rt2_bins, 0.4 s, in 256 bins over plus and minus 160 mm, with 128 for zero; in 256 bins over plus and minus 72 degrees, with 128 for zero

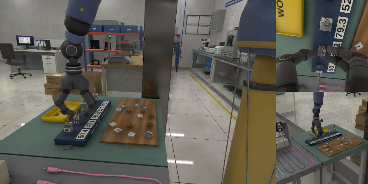R -32 -1000 60, 0 -1 -100, 14 99 -1, 24, tips 0 -25 159, 15 22 160, -15 22 160. Base. Camera 629 -837 373, -94 12 -31, 12 99 3

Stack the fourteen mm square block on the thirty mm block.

0 125 132 152 128 128 129 215 128 129 128 128 128 128 128 128 128 128 128 128
